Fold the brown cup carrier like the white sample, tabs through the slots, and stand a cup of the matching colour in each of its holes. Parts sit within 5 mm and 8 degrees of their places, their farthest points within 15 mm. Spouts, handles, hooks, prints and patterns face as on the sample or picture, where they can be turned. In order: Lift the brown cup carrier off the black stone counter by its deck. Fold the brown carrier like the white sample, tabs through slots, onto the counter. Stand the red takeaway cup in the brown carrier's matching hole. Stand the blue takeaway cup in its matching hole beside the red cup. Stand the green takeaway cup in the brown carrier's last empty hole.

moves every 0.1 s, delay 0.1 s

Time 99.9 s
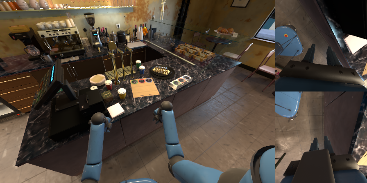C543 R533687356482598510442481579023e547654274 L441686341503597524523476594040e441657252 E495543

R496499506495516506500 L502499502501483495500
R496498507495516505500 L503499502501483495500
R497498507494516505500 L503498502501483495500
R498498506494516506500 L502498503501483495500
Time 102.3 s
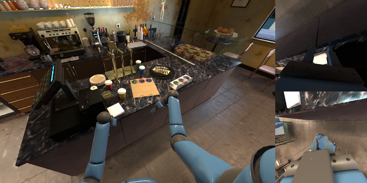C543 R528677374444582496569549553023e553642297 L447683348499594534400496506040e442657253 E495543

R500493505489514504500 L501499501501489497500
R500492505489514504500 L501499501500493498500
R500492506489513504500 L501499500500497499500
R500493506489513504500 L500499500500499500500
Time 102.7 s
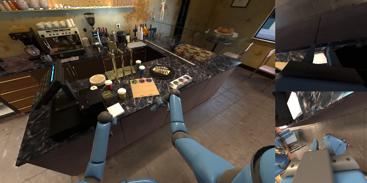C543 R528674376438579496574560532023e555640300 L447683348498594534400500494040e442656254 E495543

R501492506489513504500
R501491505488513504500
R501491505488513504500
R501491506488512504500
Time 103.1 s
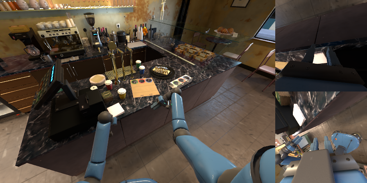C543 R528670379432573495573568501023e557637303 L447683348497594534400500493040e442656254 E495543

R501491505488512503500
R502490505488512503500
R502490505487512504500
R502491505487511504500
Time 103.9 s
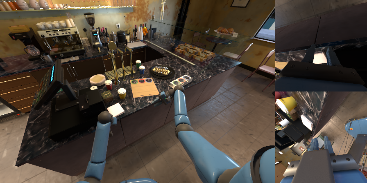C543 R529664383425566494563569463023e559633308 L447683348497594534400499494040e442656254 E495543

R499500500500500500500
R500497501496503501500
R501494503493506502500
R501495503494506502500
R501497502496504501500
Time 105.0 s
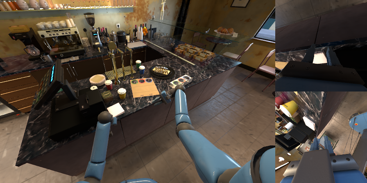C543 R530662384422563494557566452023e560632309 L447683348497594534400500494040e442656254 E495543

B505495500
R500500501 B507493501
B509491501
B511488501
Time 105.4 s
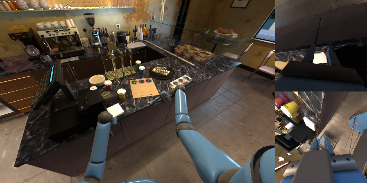C543 R530662384422563495557566452023e561632309 L447683349497594534400500494040e443657255 E495543

B513486501
B515485502
B518483502
B520480502
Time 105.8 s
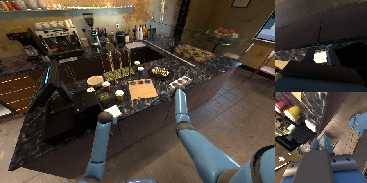C543 R529662384422563494557566452023e561632310 L447683348497594534400500494040e443656256 E495543

B521478502
B522477503
B524475503
B526473503
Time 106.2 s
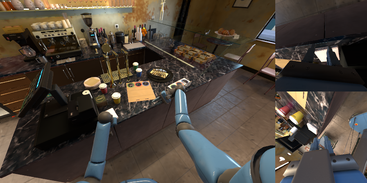C543 R529662384422563494557566452023e560632309 L447683348497594534400500494040e443656254 E495543

B528472503
B529471503
B531469503
B532468503
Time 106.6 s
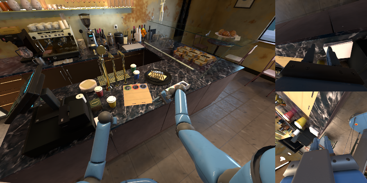C543 R529662384422563494557566452023e560632309 L447683348497594534400500494040e442656254 E495543

B533467503
B533466504
B534465504
B534465504
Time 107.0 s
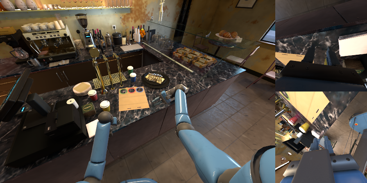C543 R529662384422563494557566452023e560632309 L447683348497594534400500494040e442656254 E495543

B535464504
B536464504
B536464503
B536464503
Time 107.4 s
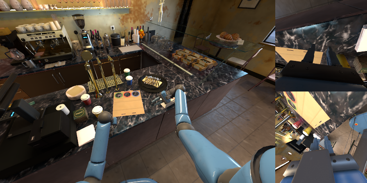C543 R529662384422563494557566452023e562632311 L447683348497594534400500494040e444656256 E495543

B536464504
B535464504
B535464504
B535464504
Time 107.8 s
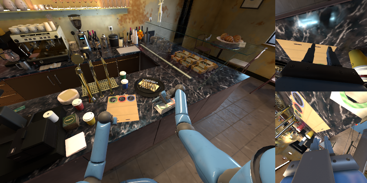C543 R529662384422563494557566452023e562632311 L447683348497594534400499494040e444656256 E495543

B534465504
B533467503
B532468503
B531469503
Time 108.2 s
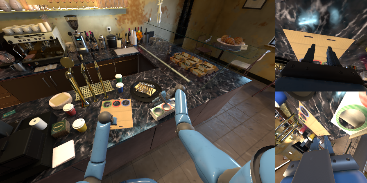C543 R529662384422563494557566452023e561632311 L447683348497594534400499494040e444656256 E495543

B530470503
B528471503
B527472503
B526474503
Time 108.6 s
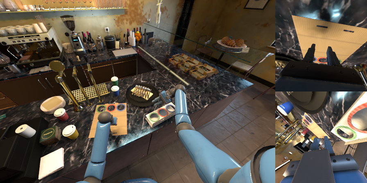C543 R529662384422563494557566452023e562632310 L447683348497594534400499494040e444656255 E495543

B524475503
B522477502
B520479502
B518482502
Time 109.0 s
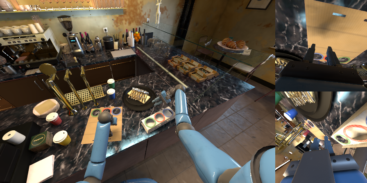C543 R529662384422563494557566452023e561632310 L447683348497594534400499494040e443656255 E495543

B516483502
B515485502
B513487501
B510490501
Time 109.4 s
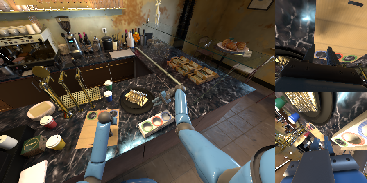C543 R529662384422563494557566452023e561632309 L447683348497594534400499494040e443656255 E495543

B508492501
B506494501
B503496500
hold
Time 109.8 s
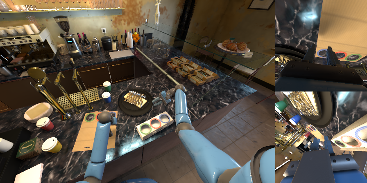C543 R529662384422563494557566452023e560632308 L447683348497594534400499494040e442656254 E495543

hold
hold
hold
hold
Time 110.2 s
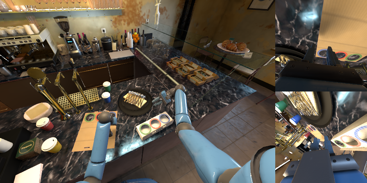C543 R529662384422563494557566452023e560632309 L447683348497594534400500494040e442656254 E495543

hold
hold
hold
hold
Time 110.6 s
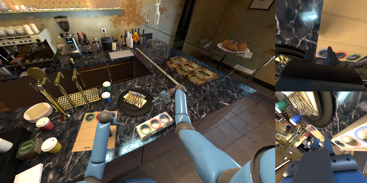C543 R529662384422563494557566452023e560632309 L447683348497594534400499494040e442656254 E495543

R500498500498501500500 L497500503499500500500
R501496501496503501500 L493501508497500500500
R503494502494505502500 L488502514495500499500
R504492503491507503500 L483503520493500499500
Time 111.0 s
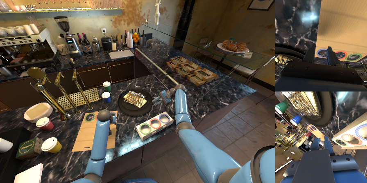C543 R530661384421561494554564446023e561631310 L444683352498595530400500494040e442655260 E495543

R505489504488509503500 L477504526491500499500
R505487504486510503500 L474504531489499499500
R505487504485510504500 L472504532488499500500
R505487504485510504500 L473503531489500500500
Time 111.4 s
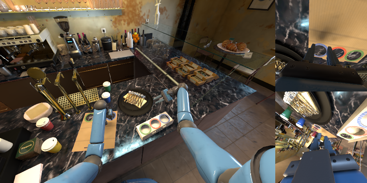C543 R532655386417556494541554426023e563628312 L433685365499599514400500493040e438648280 E495543

R505487504485510504500 L477502527491500499500
R506487504485510504500 L481502522493500499500
R505488503486509504500 L486501515495500500500
R504489503489507503500 L492500509497500500500
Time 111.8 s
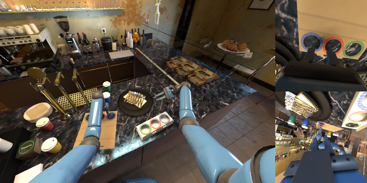C543 R535650388413549495526537411023e566625313 L424687375500600501400500493040e434637295 E495543

R503491502492505502500 L496500504
R502494501494504502500
R501497500497502501500
hold
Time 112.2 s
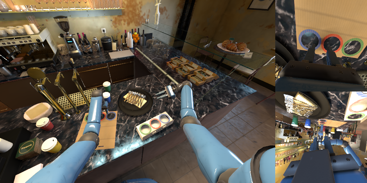C543 R536647389412546496520528406023e567624314 L423687376500600500400500493040e433635297 E495543

hold
R501499500498501500500 L500503500
R502497501496502501500 L500507500499499500500
R503493502493504502500 L500512499
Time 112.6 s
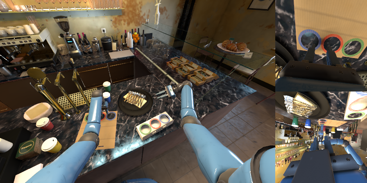C543 R536647389411546496518526405023e567624315 L423688376500600500400500492040e433635297 E495543

R503491503489506503500 L501515500
R504489503487507504500 L501518499
R505487504485507504500 L500518500
R506487504484507504500 L500514500
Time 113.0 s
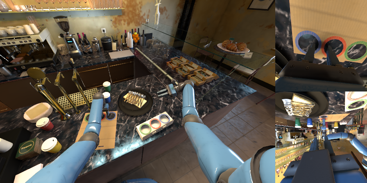C543 R538642391408540496507507400023e569621316 L423696376500600499400500492040e433635297 E495543

R506486504484507504500 L500510500
R506487504484507504500 L500506499
R506487504484507504500 L500503500500500500495
R505486504484507505500
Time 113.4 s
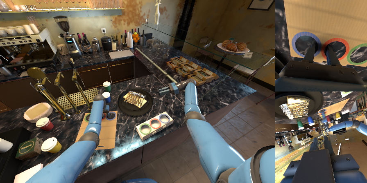C543 R541636393406533497497482402023e572617318 L423699376500600499400500492040e433635297 E495543

R505487504484506505500 L500501500
R505487505484506505500 L500501500500500500495
R506487505483506505500
R506487504483505504500 L500501500500500500495
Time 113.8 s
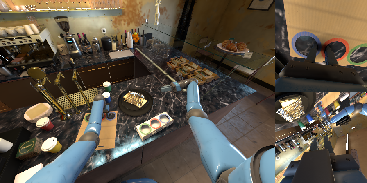C543 R543631394403526499491460409023e573614320 L423699376500600500400500492031e433635298 E495543

R506487504484505504500
R505487505484505505500 L500501500500500500495
R505486505483505505500
R506487505483504505500
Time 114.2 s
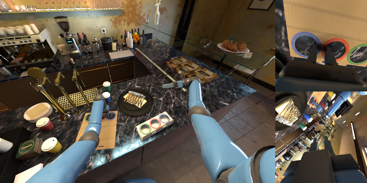C543 R545624397402518500488434426023e576610321 L423699376500600500400500492027e433635298 E495543

R506488505483504505500
R506486505483504505500
R505487505484504505500
R505488504486503505500
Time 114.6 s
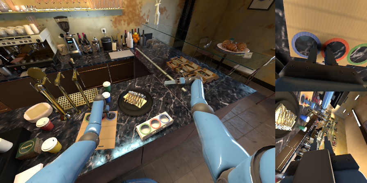C543 R548619399401510503490417446023e578605323 L423699376500600500400500492027e433635297 E495543

R504491503487502504500
R503493503491501503500
R502495502495501502500
R501498501497501501500 L500499500
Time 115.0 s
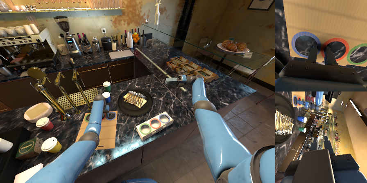C543 R550615400400506504493409458023e579603324 L423699376500600500400500492027e433635297 E495543

R500500500 L500495500
L501490499499501499500
L504487498499502498500
L509486496498504497500
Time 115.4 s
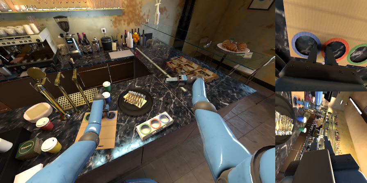C543 R550615400400506504493409460023e579603323 L424696376501600499400501493027e433635297 E495543

L515487493496507495500
L521487492495510493500
L526487492495513492500
L530484495495513492500
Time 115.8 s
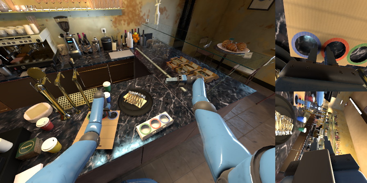C543 R550615400400506504493409460023e579603323 L433690373510599492401511508027e435635298 E495543

L532479499495512494500
L532474506498510498500
L532471513501507501500
L531468520504503505500
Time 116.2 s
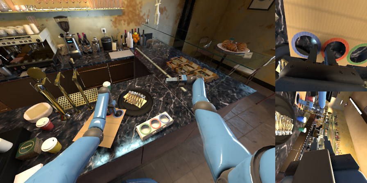C543 R550615400400506504493409460023e579603323 L447679375513598487404515523027e441630303 E495543

L529467525507500507500
L529466527509498507500
L529466528511497507500
L530465527512497506500
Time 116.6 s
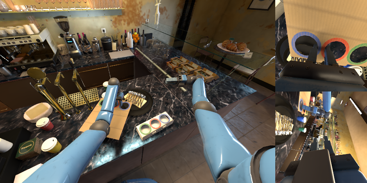C543 R550615400400506504493409460023e579603323 L460664387502600500402502522027e450622309 E495543

L531465524511498505500
L533465522511499503500
L534465520511500502500
L536465516510501501500
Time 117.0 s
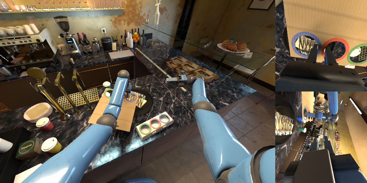C543 R550615400400506504493409460023e579603323 L475648397496598517402493520027e459614313 E495543

L535468513509502500500
L521480507505502500500
L506493502
hold
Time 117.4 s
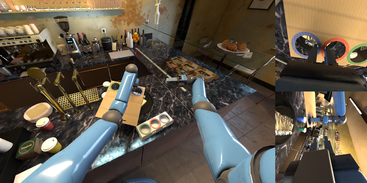C543 R550615400400506504493409460023e579603323 L485639401496597525403491521027e464610314 E495543

hold
hold
hold
L518485502504502499500
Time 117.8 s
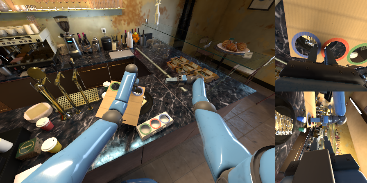C543 R550615400400506504493409460023e579603323 L485640401496597525403491521027e465610314 E495543

L535470506507505498500
L542464505507506499500
L542467502506506498500
L537471500506506498500
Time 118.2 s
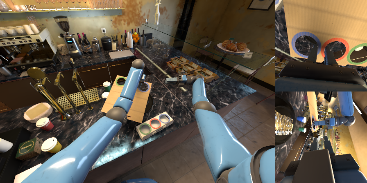C543 R550615400400506504493409460023e579603323 L502626403502594535404491528027e473603315 E495543

L530475499505506498500
L521482499503505498500
L513489499502503499500
L506495500
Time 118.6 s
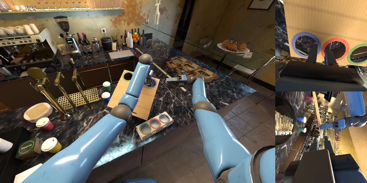C543 R550615400400506504493409460023e579603323 L512618403506592540406492534027e477599315 E495543

L502498500
hold
hold
R497500500
R494500500
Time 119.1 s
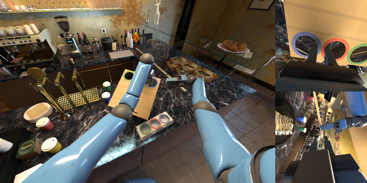C543 R550615400400506504493409460023e579603323 L513617403506591540407491534027e478598314 E495543

R490500501500499500500
R486500501
R483500501501499500500
R481501501
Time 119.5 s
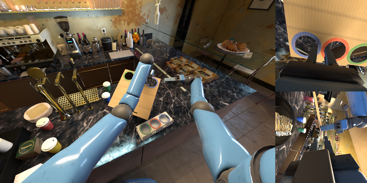C543 R545616400400506503494409460023e576605324 L513617403506591540407491534027e478598314 E495543

R482501501
R484501500
R487500500
R489500499
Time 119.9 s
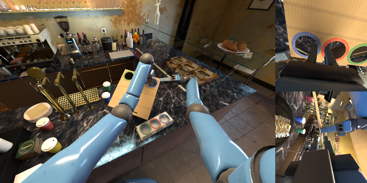C543 R537616401400506503494409459023e572609323 L513617403506591540406491534027e478598314 E495543

R493500499
R496500500
hold
hold
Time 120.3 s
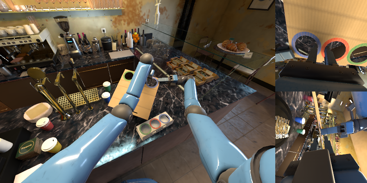C543 R534616401400506503494409459023e571611322 L513617403506591540407491534027e478598314 E495543

R500500499500500500477
hold
hold
R500499500
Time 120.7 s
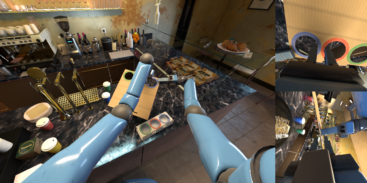C543 R534617401400506503494409459019e571611322 L513617403506591540407491534027e478598314 E495543

hold
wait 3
L500500499500500500511
hold
hold
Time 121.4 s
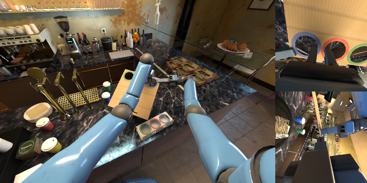C543 R534616401400506503494409459001e571611322 L513617403506591540406491534027e478599314 E495543

hold
hold
L500499500
hold
L500498499
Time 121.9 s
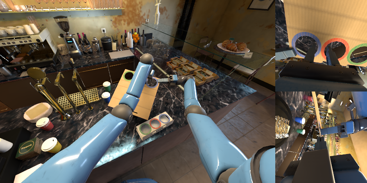C543 R534616401400506503494409459001e571611322 L513617403506591540406491534038e478598314 E495543

L499495498
L499491496499500499500
L497488494499500498485
L493486494498499496500
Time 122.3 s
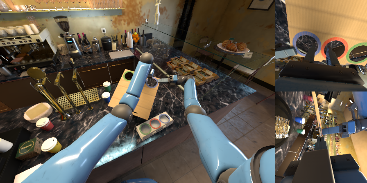C543 R534616401400506503494409459001e571611322 L512615402507592539406493535038e477598315 E495543

L489488496496498493500
L484490498494497490500
R499499500 L480493499492496487500
L478494501492495485500
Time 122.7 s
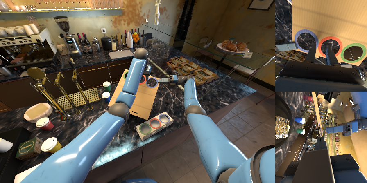C543 R534616401400506503494409459001e570611323 L507610400517593533405507531023e470597318 E495543

R499498500 L476495500492495484500
L475495499492494484500
R499497499501499499500 L473494498492493485500
R499497500 L472494496492493485500
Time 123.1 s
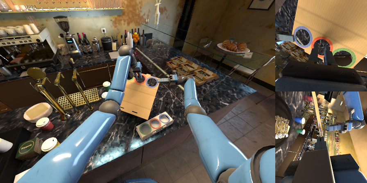C543 R534616401400506503493409459001e571610323 L496607400537590525408533520023e458599321 E495543

R499497500 L471494495492493485500
R499497500501499500500 L469495494493493485500
R499496500 L468497492493492485500
R498495500501499500500 L467498491492492485500
